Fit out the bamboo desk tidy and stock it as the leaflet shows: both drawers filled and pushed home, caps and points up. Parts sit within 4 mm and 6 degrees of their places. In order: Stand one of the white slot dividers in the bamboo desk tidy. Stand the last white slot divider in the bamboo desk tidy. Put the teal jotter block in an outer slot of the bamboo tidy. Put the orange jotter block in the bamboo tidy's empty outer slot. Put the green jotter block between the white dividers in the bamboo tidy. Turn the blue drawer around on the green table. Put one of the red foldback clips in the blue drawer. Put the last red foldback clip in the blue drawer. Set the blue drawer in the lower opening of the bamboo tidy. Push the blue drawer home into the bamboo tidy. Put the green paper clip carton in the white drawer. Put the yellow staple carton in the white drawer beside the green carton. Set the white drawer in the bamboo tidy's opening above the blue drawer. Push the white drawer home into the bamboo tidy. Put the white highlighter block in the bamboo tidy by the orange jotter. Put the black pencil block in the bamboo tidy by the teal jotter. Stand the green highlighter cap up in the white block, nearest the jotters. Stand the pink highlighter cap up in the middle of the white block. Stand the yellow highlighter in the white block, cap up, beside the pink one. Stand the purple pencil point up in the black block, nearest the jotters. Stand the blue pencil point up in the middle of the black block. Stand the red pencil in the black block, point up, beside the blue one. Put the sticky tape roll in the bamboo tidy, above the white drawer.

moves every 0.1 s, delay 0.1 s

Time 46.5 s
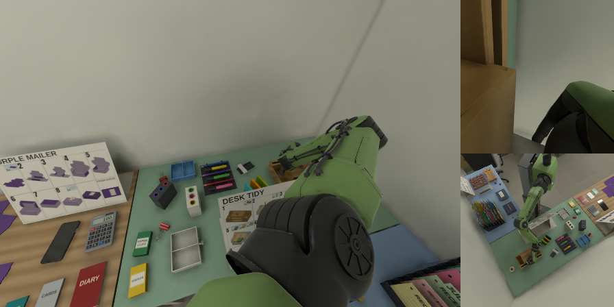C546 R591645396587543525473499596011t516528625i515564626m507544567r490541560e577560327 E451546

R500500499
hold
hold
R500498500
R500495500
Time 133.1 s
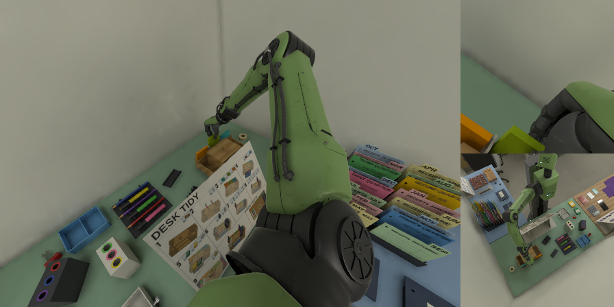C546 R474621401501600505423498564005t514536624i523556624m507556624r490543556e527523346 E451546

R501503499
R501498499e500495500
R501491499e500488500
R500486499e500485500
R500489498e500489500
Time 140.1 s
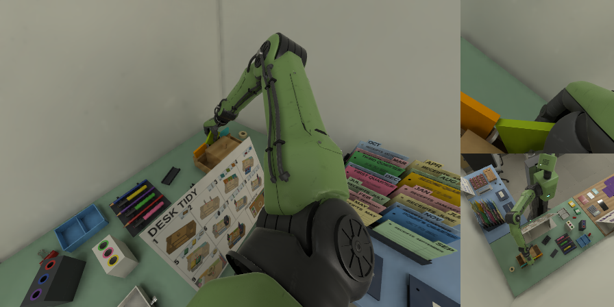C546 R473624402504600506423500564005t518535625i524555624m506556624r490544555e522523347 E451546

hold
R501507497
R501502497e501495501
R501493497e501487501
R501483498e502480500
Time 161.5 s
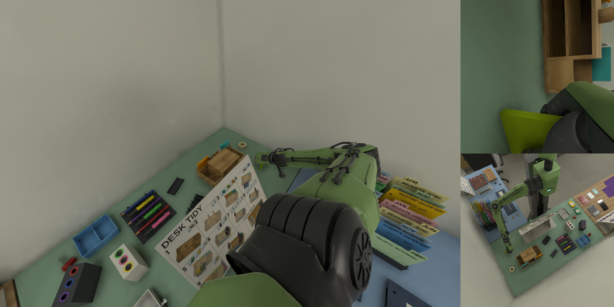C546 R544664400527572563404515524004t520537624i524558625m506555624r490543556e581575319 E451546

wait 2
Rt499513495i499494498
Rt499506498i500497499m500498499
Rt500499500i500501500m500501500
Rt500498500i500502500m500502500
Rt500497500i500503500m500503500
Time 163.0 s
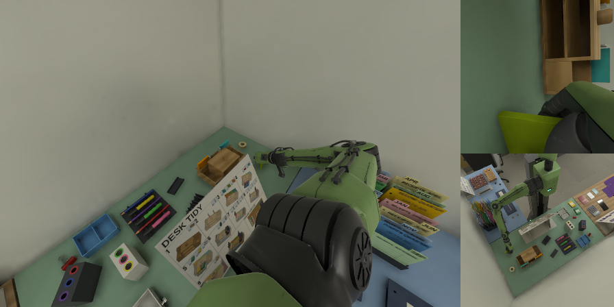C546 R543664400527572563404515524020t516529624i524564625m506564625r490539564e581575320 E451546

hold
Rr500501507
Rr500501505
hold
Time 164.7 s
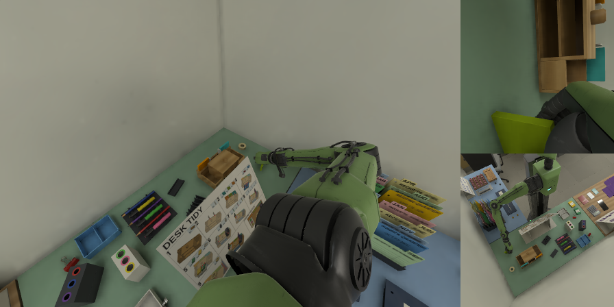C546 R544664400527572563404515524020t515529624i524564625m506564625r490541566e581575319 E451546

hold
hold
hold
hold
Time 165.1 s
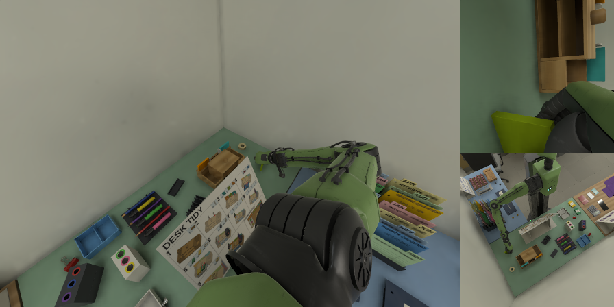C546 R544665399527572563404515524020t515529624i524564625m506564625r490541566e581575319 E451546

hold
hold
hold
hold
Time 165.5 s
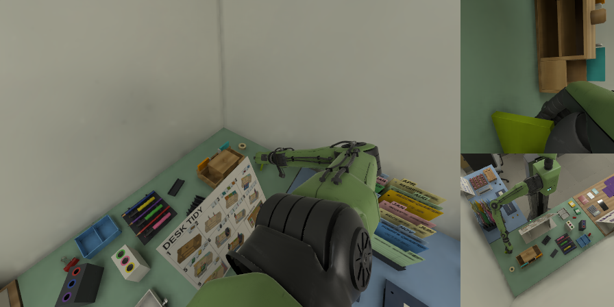C546 R544665399527572563404515524020t515529624i524564625m506564625r490541566e581575319 E451546

hold
hold
hold
R500498499
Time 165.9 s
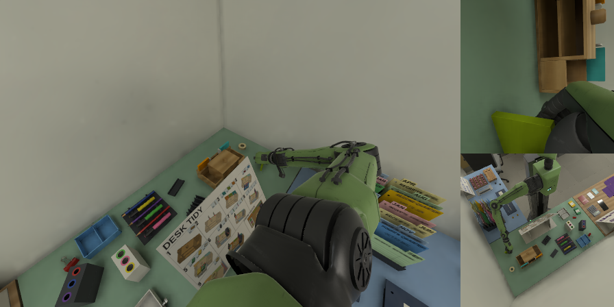C546 R544665399527572563404515524020t515529624i524564625m506564625r490541566e581575319 E451546

R500492499e500492500
R500484500e500484500
R500477500e499476503
R500474499e499472504
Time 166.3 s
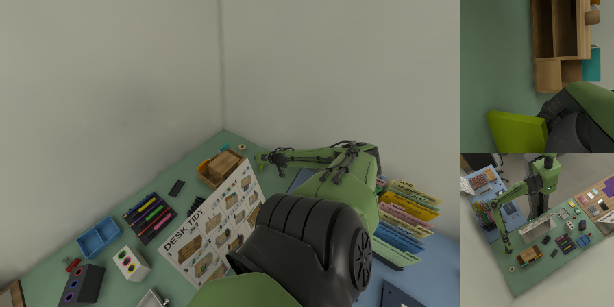C546 R544664400527572563404515524020t515529624i524564625m506564625r490541566e581575319 E451546

R500475499e499473503
R500479499e500480499
R501486499e501488497
hold
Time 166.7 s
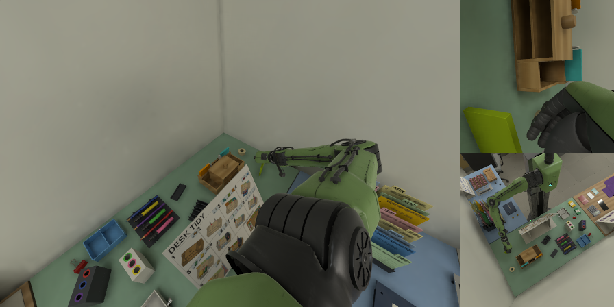C546 R544664400528573563404516524020t515529624i524564625m506564625r490541566e581574319 E451546

hold
R499500501
hold
hold
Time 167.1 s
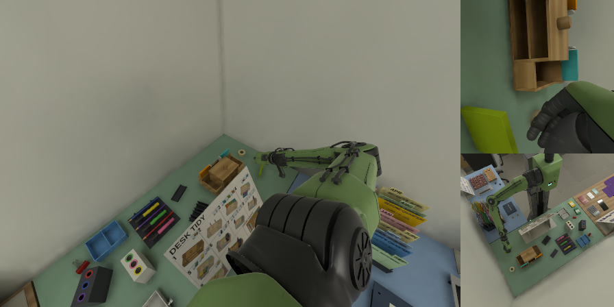C546 R544665399528572563404515524020t515529624i524564625m506564625r490541566e581575319 E451546

R502496501497500504500t500498500i500502500m500502500
R504492504493501508500
R506487506488502512500
R506482506483504515500
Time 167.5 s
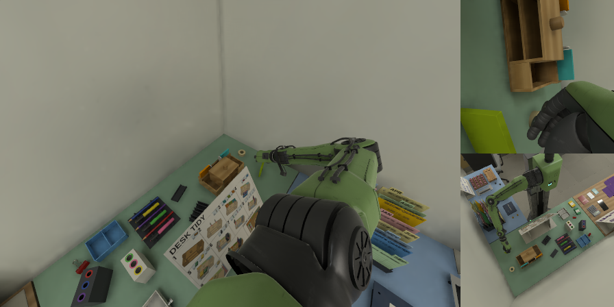C546 R545663400523577559404511524023t515528625i524566625m506566625r490541566e581572321 E451546

R503477503479504514500
R501474500477505513500
R498472498475506510500
R496471496474506508500
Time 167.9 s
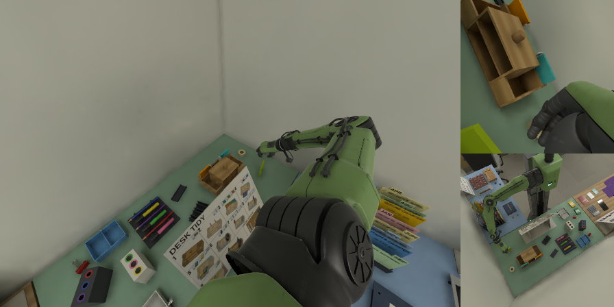C546 R546655401508594532404498529024t515527625i524566625m506566625r490541566e576560329 E451546

R496476495479505505500
R497484496486504503500
R498491497493502501500
hold
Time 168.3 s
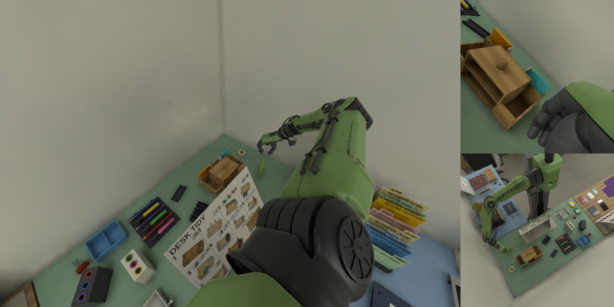C546 R544645398501600502407500536024t515527625i524566625m506566625r490541566e569552335 E451546

hold
hold
R500502500
R500508500e500508500
R500516500e500517500
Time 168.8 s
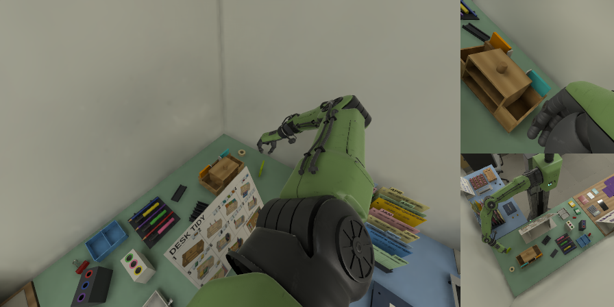C546 R544644398501600500407501537024t515527625i524566625m506566625r490541566e568552335 E451546

R500523500e501522500
R500527501e501523499
R500526501e501523499
R500524501e501522500
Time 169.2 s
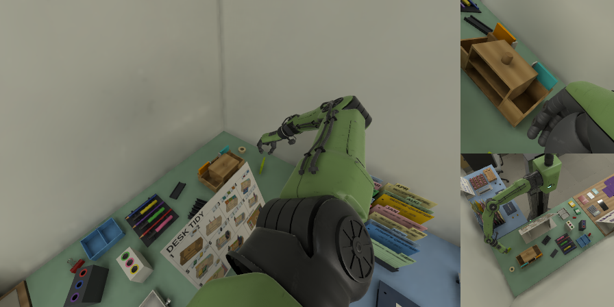C546 R544645397501600500407501537024t515527625i524566625m506566625r490541566e568552335 E451546

R499522501e500522500
R499517501e499521501
R500509501e499513501
hold
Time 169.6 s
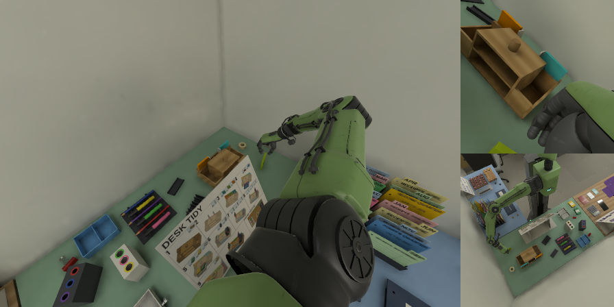C546 R544645398501600500407501537024t515527625i524566625m506566625r490541566e568552335 E451546

hold
R499499499
hold
hold
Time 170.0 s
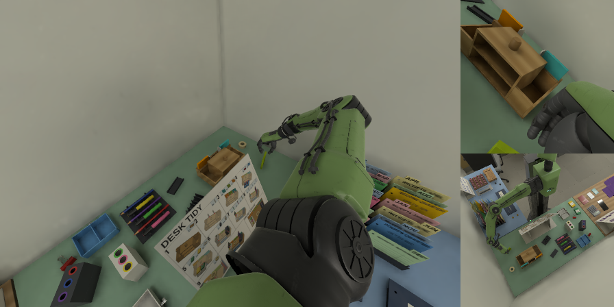C546 R544644398501600500407501536024t515527625i524566625m506566625r490541566e568552335 E451546

R500504500e500504500
R500510499e500511500
R500518499e501517500
R500522500e501521500
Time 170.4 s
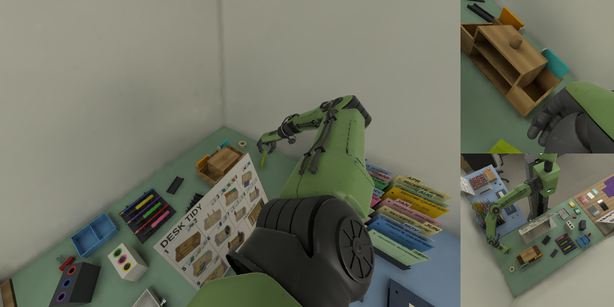C546 R544644398501600500407501536024t515527625i524566625m506566625r490541566e568552335 E451546

R500521501e500522500
R500514501e500516500
Re500507500
hold
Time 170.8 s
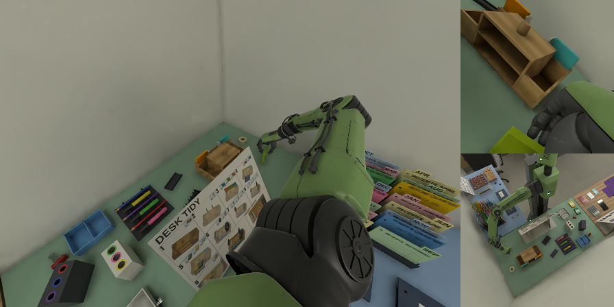C546 R544644398501600500407501537024t515527625i524566625m506566625r490541566e568552335 E451546

hold
hold
hold
Rt500506500i500495500m500496500
hold
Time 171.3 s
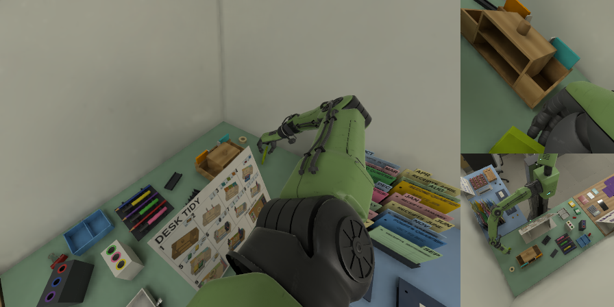C546 R544644398501600500407501536024t515527625i524566625m506566625r490541566e568552335 E451546

Ri500495500m500496500
Rt500505500i500495500m500496500
Rt500505500i500495500m500496500
Ri500495500m500496500
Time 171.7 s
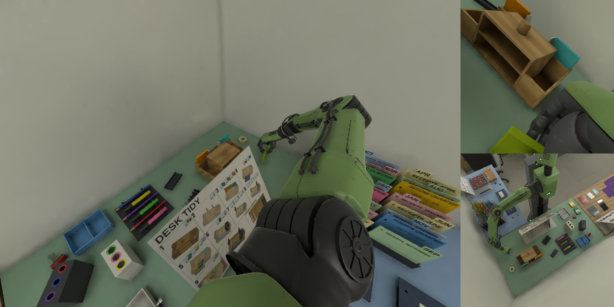C546 R544644398501600500407501536011t515534625i524560626m506561625r490541566e568552335 E451546

Ri500498500m500495500
Rt500500499i500500499m500495500
Rt500503499i499498499m500500499
Rt500509498i499495499m500499499r500500499
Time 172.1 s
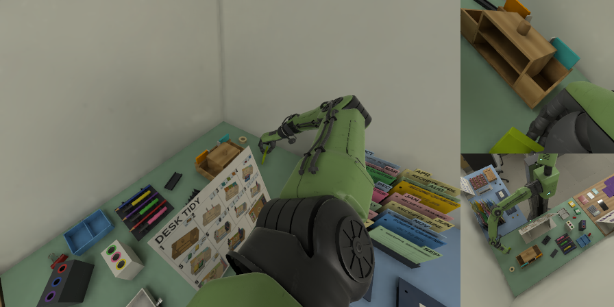C546 R544644398501600500407501537008t515534625i524558625m506557626r490541566e568552335 E451546

Rt501515496i499493499m500497498r500500497
Rt501516494i499491497m500494497
Rm499493497r500500497
Rt502515495i498491497m499492497r500500497
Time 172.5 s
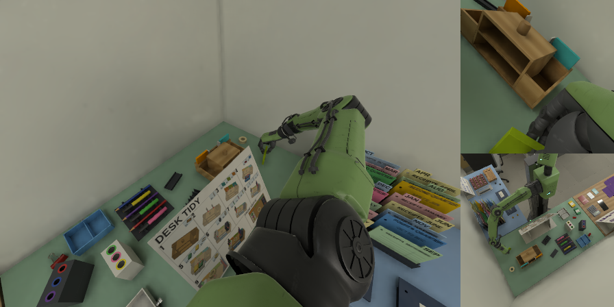C546 R544644398501600500407501537005t515537624i524557626m507558625r490541563e568552335 E451546

hold
Rr500500497
hold
Rr500501497
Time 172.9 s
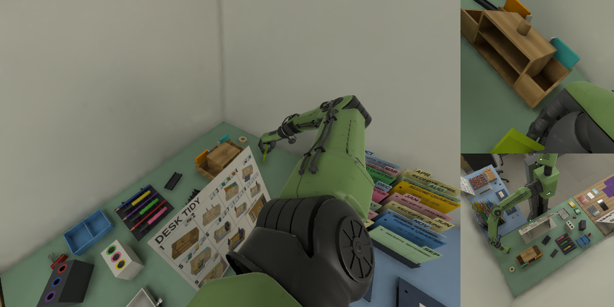C546 R544644398501600500407501536005t515537625i524556626m506558625r490541560e568552335 E451546

R500494500e500495500
R500486500e500486500
R500479499r500501498e500480500
R499477498e500478500
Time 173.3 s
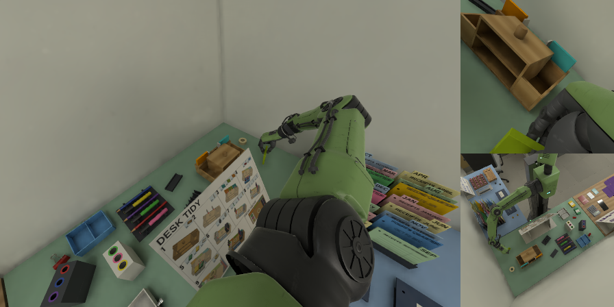C546 R544644398501600500407501536005t515537625i524556626m506557625r490542558e568552335 E451546

R499480499e500480500
R500487499e500488500
hold
hold
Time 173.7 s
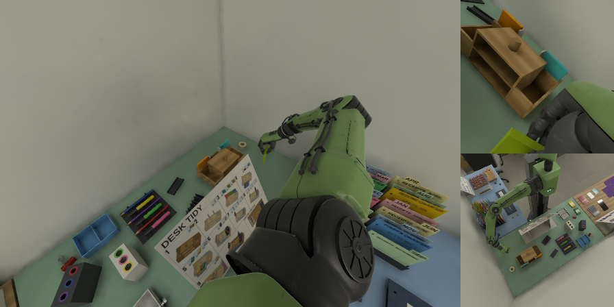C546 R544644398501600500407501536005t515537625i524556626m506557625r490542556e568552335 E451546

hold
hold
hold
R491494505500501500500
R480488510500502500500
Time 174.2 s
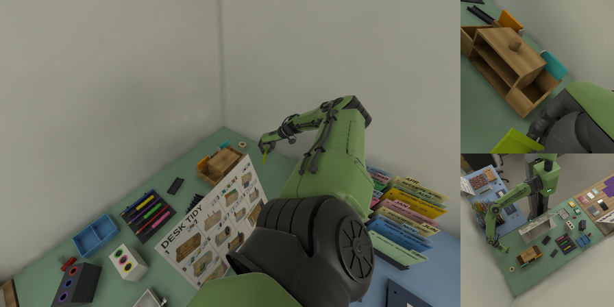C546 R544644398501600500407501536005t515537625i524556626m506557625r490542556e568552335 E451546

R469483514500503500500
R460478516500503500500
R456476515500504500500t504515495i498491497m500493497r500501499
R455477513500505501500
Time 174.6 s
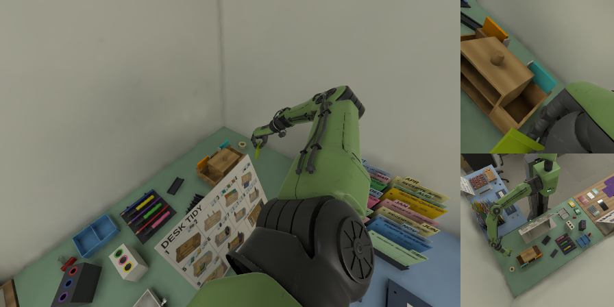C546 R531637403501600500408501540005t515537625i524556626m506557625r490542556e562546339 E451546

R454478510501505501500
R453479507501506500500
R452480503500507500500
R451482499500507501500
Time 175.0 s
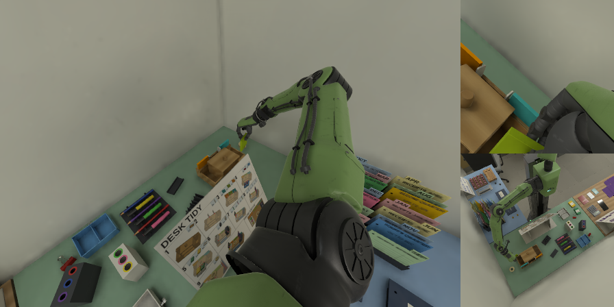C546 R511628408501600500412500548005t516537625i524556626m507557625r490543555e551537343 E451546

R450484496501507502500
R451487493501508502500
R451492487500508501500
R454496483500508501500
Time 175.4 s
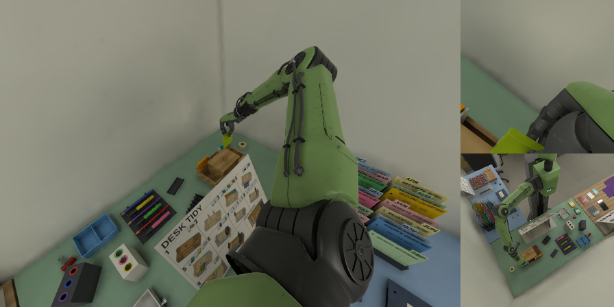C546 R489621406499600501418499558005t516537625i524556626m507557625r490543555e539528345 E451546

R465499484500507502500
R479500488500505502500
R491501493500502501500
hold
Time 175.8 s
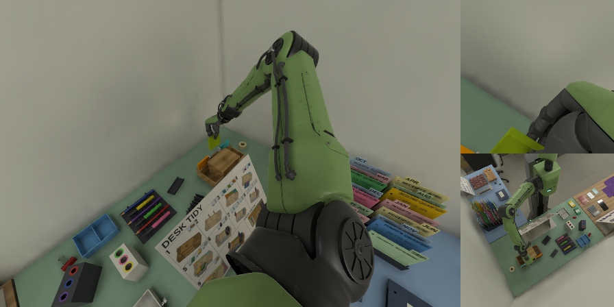C546 R474620400498600501425498566005t516537625i524556626m507557625r490543555e528522345 E451546

hold
R500499500
hold
Rt502515495i498490496m499494497
hold
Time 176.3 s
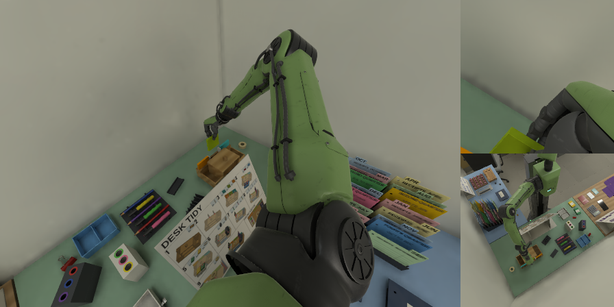C546 R473621400498600501425498566005t516537625i524556626m507557625r490543555e527522345 E451546

R499500500500499500500
hold
hold
R499500500
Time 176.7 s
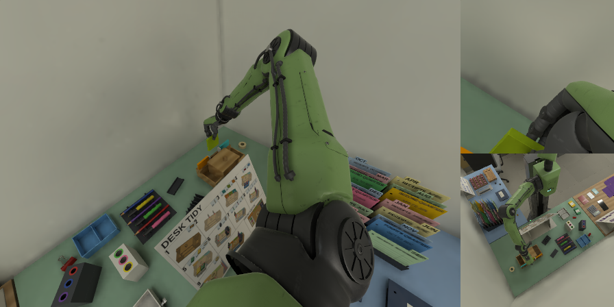C546 R473621399498600501424498566005t515536625i524556626m506557625r490543555e527522345 E451546

hold
R499500500500500500500
R500502500e500503500
R500508500e501509500
R500517500e500516500
R499524500e498521500
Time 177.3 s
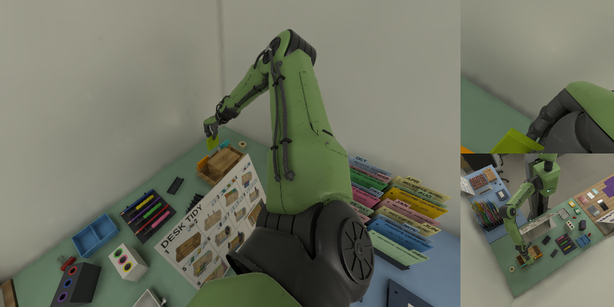C546 R473620400499600501424498566005t515536625i524556626m506557625r490543555e527522345 E451546

R499526500e497523501
R499526500e497523501
R499522500e499522500
R500515501e504519499
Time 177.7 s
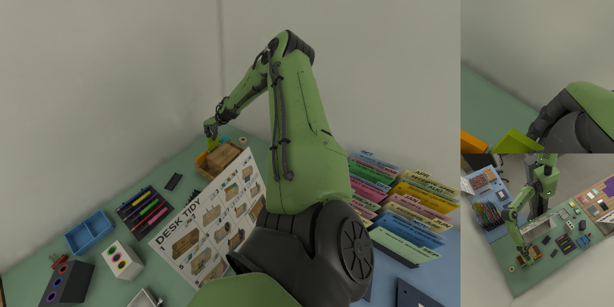C546 R473622399499600501425499566005t515536625i524556626m506557625r490543555e526522345 E451546

R500506501e504510499
hold
hold
hold
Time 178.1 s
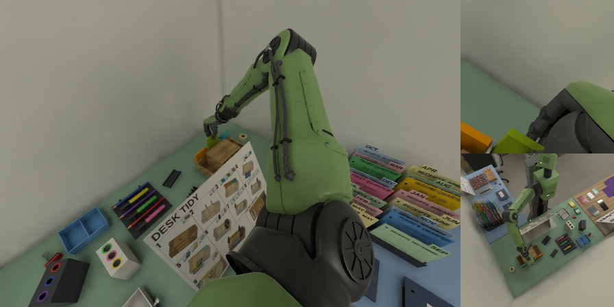C546 R472620400498600501424498565005t515536625i524556626m506557625r490543555e527522345 E451546

hold
R501500499
R502500499501500501500
hold
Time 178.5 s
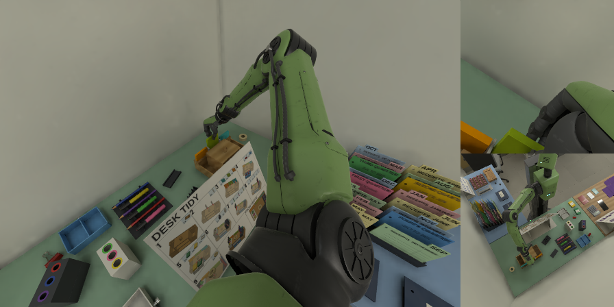C546 R473620400498600501424498565005t515536625i524556626m506557625r490543555e527522345 E451546

hold
hold
hold
R499500500500501500500
hold
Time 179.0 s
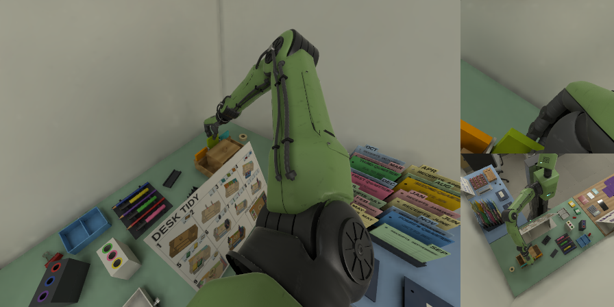C546 R473620399498600502425497566005t515536625i524556626m506557625r490543555e528522345 E451546

R500500500
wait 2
Rt504515495i497489495
R500503499e501503500
R500507499e501507500
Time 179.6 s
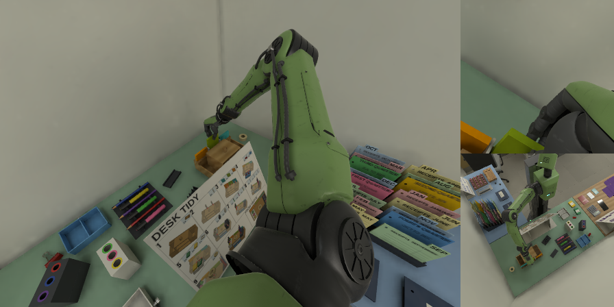C546 R473620400498600502425497566005t515536625i524556626m506557625r490543555e528522345 E451546

R500507500e500508500
hold
hold
hold
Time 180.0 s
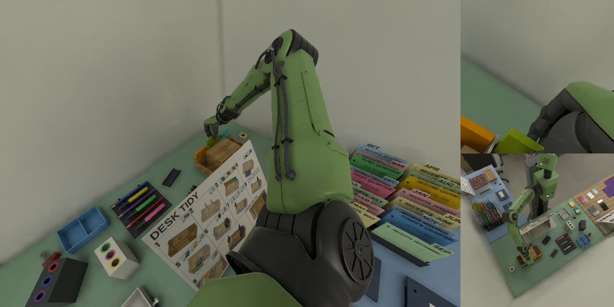C546 R473621399498600502425497566005t515536625i523556625m506557625r490543555e528522345 E451546

hold
hold
R500501500
R500506500e500507500
R499513500e501515500
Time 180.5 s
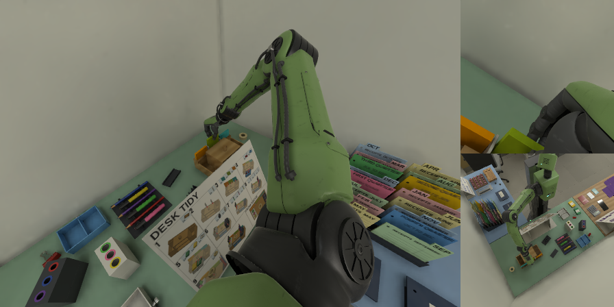C546 R473621400498600502425497566005t515536625i523556625m506557625r490543555e528522345 E451546

R499518500e500519500
R499515500e500515500
R500507500e500508500
hold
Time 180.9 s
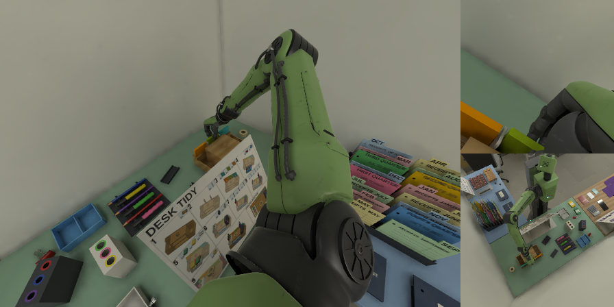C546 R473621399498600502425497566005t515536625i523556625m506557625r490543555e528522345 E451546

Rt503515495i498490496m500495498
hold
hold
Rt502508498i499494498m500497499
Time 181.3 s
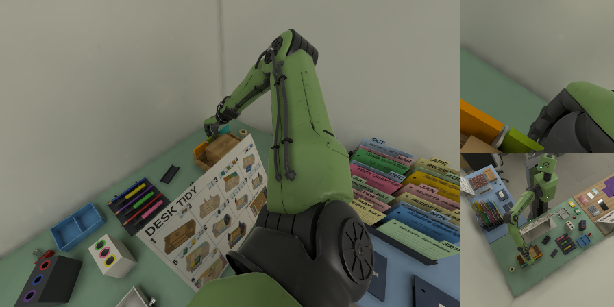C546 R473620400498600502425497566005t515536625i523556625m506557625r490543555e528522345 E451546

Rt500501500i500499500m500499500
Rt500499500i500501500m500501500
Rt500498500i500503500m500503500
Rt500497499i500504499m500504499
Rt500494500i500506500m500505500r500499502
Rt500496500r500498506
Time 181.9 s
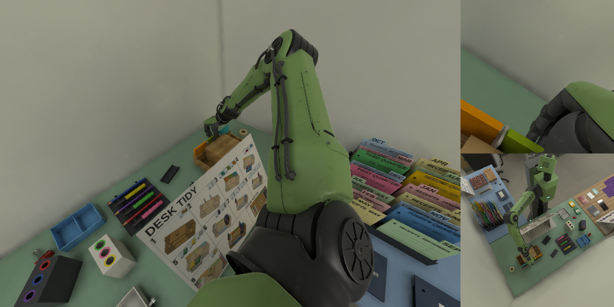C546 R473620400498600502425497566010t515534625i523558626m507559625r490543555e528522345 E451546

Rt500498500r500498507
Rr500498507
Rr500499505
hold
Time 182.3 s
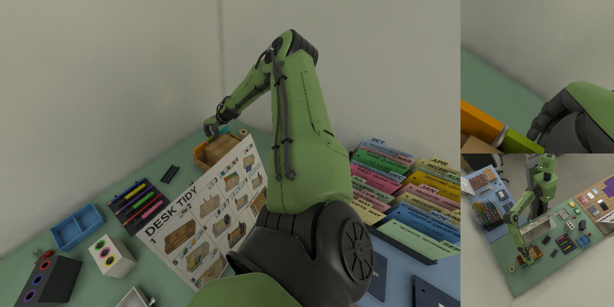C546 R473620400498600502425497566018t515530625i523563626m507563625r490541562e528522345 E451546

Rr500500502
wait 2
R500498500
R500492500e500492500
R500484500e500484500
